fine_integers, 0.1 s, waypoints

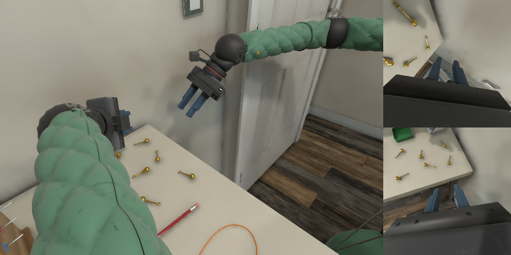R 660 502 78, 10 71 -70, 99 -1 14, 34. L 659 683 118, 63 -57 -53, 49 -24 84, 28. Camera 180 788 439, 67 -42 -61, -57 -82 -6
65996,50174,7822,-17474,-18414,-8774,3426,65894,68276,11827,19024,10212,4037,2804

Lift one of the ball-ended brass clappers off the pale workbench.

66937,57552,5277,-19293,-15051,-9772,3426,65865,68297,11720,19129,10108,4033,2804
